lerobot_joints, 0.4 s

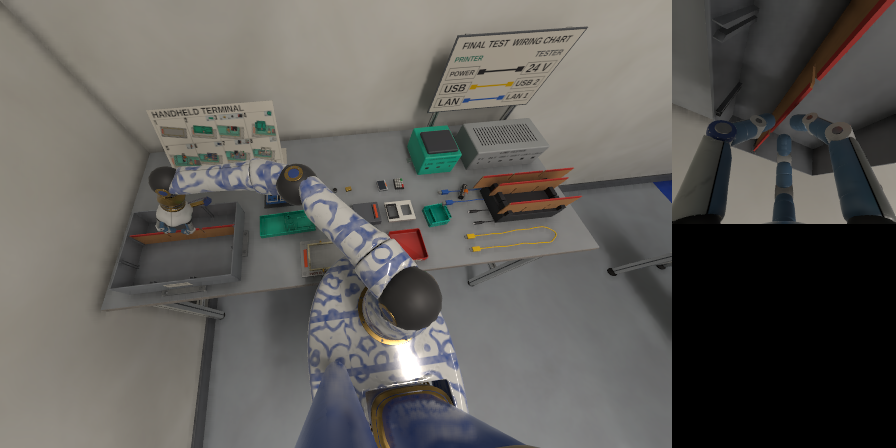R joints -28 89 85 57 -85 62 -94, 404 614 97, 0 42 -91, -100 2 1, 20, tips 0 -20 146, 14 8 146, -15 9 146. Torso joints 583. Base. Head -7 63. Camera 3 144 787, 45 -6 -89, -13 -99 0
{"j1.pos": -27.9, "j2.pos": 89.3, "j3.pos": 85.2, "j4.pos": 57.4, "j5.pos": -84.6, "j6.pos": 61.6, "j7.pos": -93.9, "grip.pos": 14, "thumb_x.pos": 0.0, "thumb_y.pos": -20.3, "thumb_z.pos": 146.2, "index_x.pos": 14.2, "index_y.pos": 8.2, "index_z.pos": 146.1, "middle_x.pos": -14.8, "middle_y.pos": 8.7, "middle_z.pos": 146.2, "t1.pos": 583.3, "forward.pos": 0.0, "left.pos": 0.0, "turn_left.pos": 0.0, "pan.pos": -7.3, "tilt.pos": 63.0}

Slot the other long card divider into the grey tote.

{"j1.pos": -10.3, "j2.pos": 80.2, "j3.pos": 85.2, "j4.pos": 85.6, "j5.pos": -88.0, "j6.pos": 62.2, "j7.pos": -67.9, "grip.pos": 32, "thumb_x.pos": 0.0, "thumb_y.pos": -30.3, "thumb_z.pos": 146.1, "index_x.pos": 26.1, "index_y.pos": 15.6, "index_z.pos": 146.4, "middle_x.pos": -26.8, "middle_y.pos": 15.7, "middle_z.pos": 146.2, "t1.pos": 581.9, "forward.pos": 0.0, "left.pos": 0.1, "turn_left.pos": 0.0, "pan.pos": -7.2, "tilt.pos": 62.9}
